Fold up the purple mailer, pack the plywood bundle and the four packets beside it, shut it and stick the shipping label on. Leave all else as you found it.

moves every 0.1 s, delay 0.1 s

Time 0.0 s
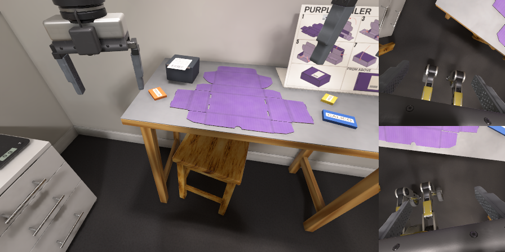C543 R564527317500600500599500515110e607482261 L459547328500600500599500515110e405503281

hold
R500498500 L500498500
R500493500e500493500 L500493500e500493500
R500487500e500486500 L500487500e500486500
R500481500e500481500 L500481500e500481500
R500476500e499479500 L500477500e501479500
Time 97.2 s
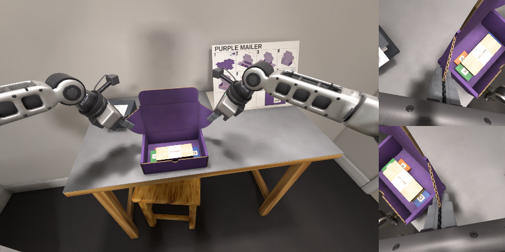C543 R517596360457585530553497585002e597551298 L452596352533585541574503433002e390537274

R492502490502528502500 L510502493502472498500
R492502491502529503500 L510502494502471498500
R491503493503529503500 L511503495503471498500e513508512
R490503494504528504500 L511503496504471498500e517509515
R490503494504528504500 L511503497505472497500e519512515
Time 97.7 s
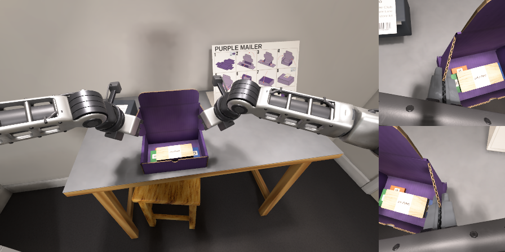C543 R513597355477581554590497544002e591556299 L458597348508581558598503482002e395540278

R491504493505527505500 L510504496506473497500e522515515
R493508492511522506500 L509508494512477498500e520520511
R495511491518517506500 L507511493519483499500e518525506
R499514490523509505500 L504514491523491501500e511527499
R502516491526501503500 L500516491526498504500e506528494
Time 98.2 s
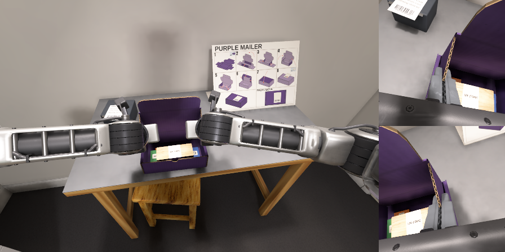C543 R509600351495564577600503504002e584568298 L463600345485564575597497522002e404551282

R504518492527496501500 L498518491526504507500e504526492
R505516493525494499500 L497516492524506508500e504522492
R503511495515496498500 L498510495515504506500
R501504498505499499500
hold
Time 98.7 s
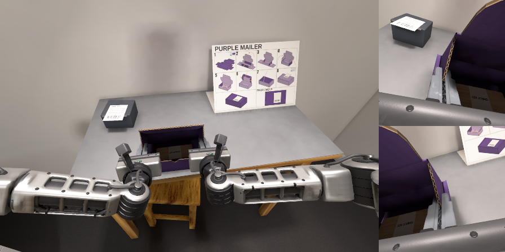C543 R510608347488529595599501512002e587575290 L463608341487529595599499514002e405561279

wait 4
L499500501
hold
hold
hold
R500500500500500500528
hold
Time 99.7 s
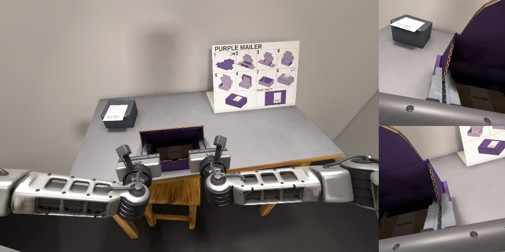C543 R510608347488530595599501512013e587575291 L462608341487529595599499514002e405560279

hold
hold
R505496490500499500500
R514488471499498499500e520493493
R518480471494493495500
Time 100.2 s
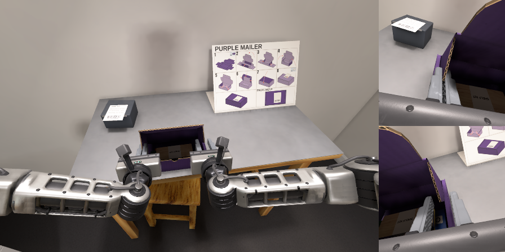C543 R513605341487530594599501514030e591573289 L462608341486529595599499515002e405560279

R515475490489485489500
R511473506486480485500
R509472511484478485500
R508472511484478486500
R509474510485479486500
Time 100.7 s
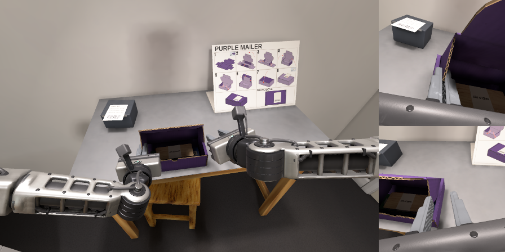C543 R519591342467558574586485549030e608549289 L462608341486529595599499515002e405560279

R509476509485481487500
R508477509485481487500
R507477508485480486500
R500480506484478485500e486481517
R491486504483476485500e473487527
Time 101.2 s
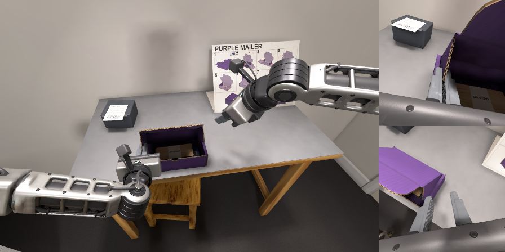C543 R523578347464584541556484581030e607532293 L462607341486529595599499515002e405560279

R480492502482475484500
R472497501482476484500
R467501500482476483500
R467502500483476483500
R467502499484477485500
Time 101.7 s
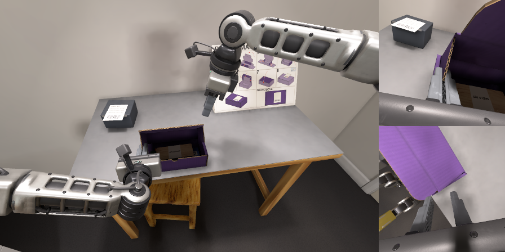C543 R508576347485599496511506599030e577527311 L462608341486530595599499515002e405560279

R466503497486480486500
R468508491493486490500
R474515483504493496500
R485519482516498500500e509500500
R494517486524500502500e525496498
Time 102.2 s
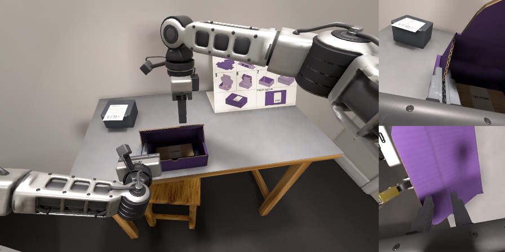C543 R493582341502600492491508599030e558527315 L462608341486529595599499515002e405561279

R498515492529501503500e523496498
R500515497532501503500e520496497
R500515504531500504500
R499515510527500503500
R499515514516500502500
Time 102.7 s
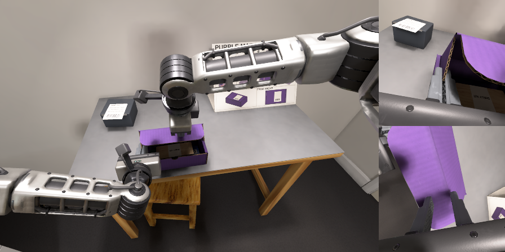C543 R493587340497589546492454588031e565524314 L462606341485529594599500516002e405560280

R498518515499500501500
R498519516490501500500
R499521515489501499500
R500519512492500499500
R501514507495500500500
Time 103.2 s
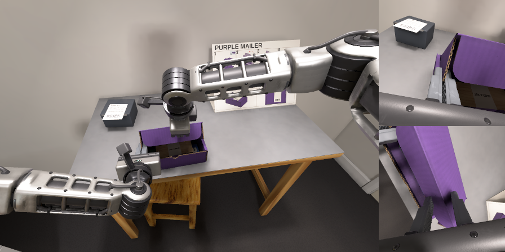C543 R492594346497593538491462592031e563529314 L462607341484529594599501516003e406560280

hold
hold
hold
R501504503501496500500
R500503505501492500500
R499504507500493500500
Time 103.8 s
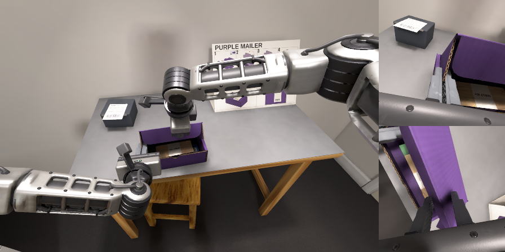C543 R492595347494593537487463592031e564529314 L462607341484530594599501516003e406560280

R499506509499496500500
R499505507
hold
R501501503
hold
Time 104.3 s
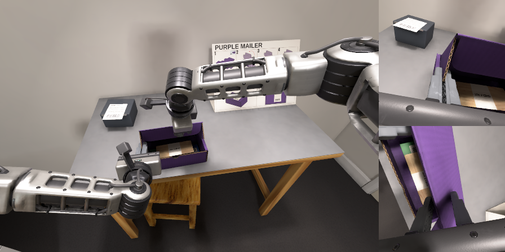C543 R491597349492593535481464591031e564530314 L462607341484530594599501516003e406560280

L502499499501502498527
hold
hold
hold
L499499497
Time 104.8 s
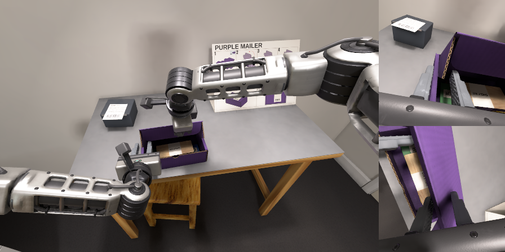C543 R491597349492593535482464591031e564530314 L462606341486530595599499515030e405560279

L498494479500500501500
R501502501501500499500 L496489462500500503500e490501492
R501504499504501500500 L490489470501502510500e490495495
R501507497507501501500 L484493490501503517500e493489500
R502509495510500502500 L480496507502504524500e494485503
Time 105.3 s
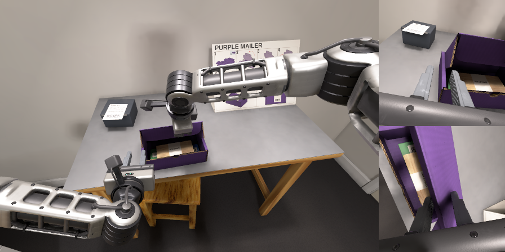C543 R491598349492591541482458589032e565531314 L458602329485527595598513512030e401558277

R502511495512500502500 L477498516502506529500
R502513494514500503500 L476499520501506530500e491489497
R502515494515500503500 L476500520501506530500e489496492
R502514495514500503500 L476501521502506530500e490497492
R501513496513500503500 L476502522502506530500e491496493
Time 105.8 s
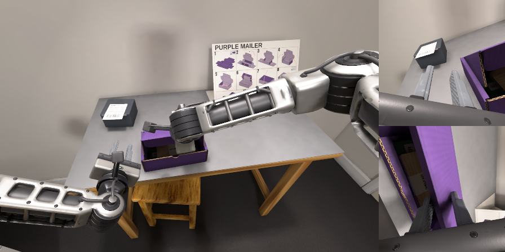C543 R492603346487576564485435574032e566536314 L445601339484514598577564503030e396552275

R501512497513500502500 L475503524501506530500e491501490
R501512498511500502500 L475505525501506530500e491502490
R501508498506500501500 L475507525501506530500e494501493
L475507525502506530500e496502495
L475507525502506529500e497504495
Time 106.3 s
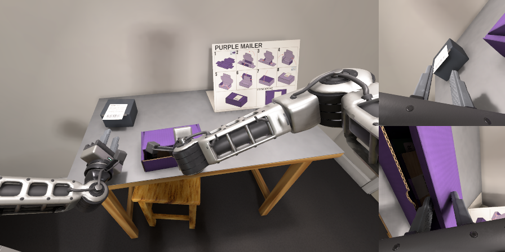C543 R492607345485564575487423563032e565542313 L432604353491503599529596500030e392553271

L477508526501505526500e501503500
L484508531500503518500e509503508
L492508532500502510500e515505513
L497505520e511503510
L499503506
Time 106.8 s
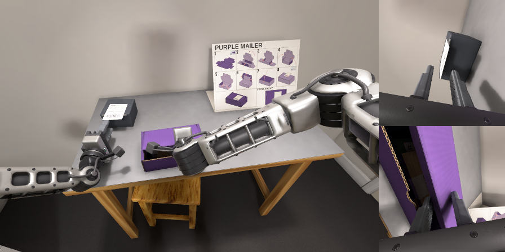C543 R492607344485564575487423563032e565542313 L424608368496500600499600500030e396555274

hold
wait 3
L501500500
hold
hold
hold
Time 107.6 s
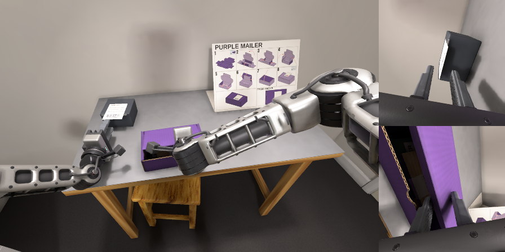C543 R492607345485564575487423563032e565542313 L424608368496500600500600500030e396555275

R502502496489501498504 L499501513
R503502491478501495500 L498501526
R503501490473500495500e501480502 L499500526
R502500490473500495500e498482502 L499500518
R501500491474500495500e497490501 L499500509
